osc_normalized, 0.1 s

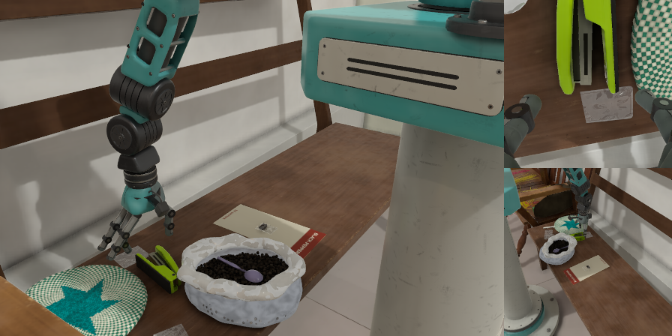R 491 186 60, -1 0 -100, 6 100 0, 75, tips 0 -45 122, 19 86 108, 0 44 123, -19 86 108. Camera -163 539 546, 65 -63 -42, -70 -72 0

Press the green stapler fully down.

[0.000, 0.000, 0.000, 0.000, 0.000, 0.000, -0.43, 0.000, 0.000, 0.000, 0.000, 0.000, 0.000, 0.000, 0.000, 0.000, 0.000, 0.000, 0.000]
